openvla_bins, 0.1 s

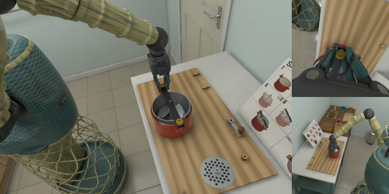R 75 -57 842, 16 68 72, 97 -26 3, 24. Camera 747, -16 -68 -72

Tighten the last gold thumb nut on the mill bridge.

128 128 128 128 128 128 0
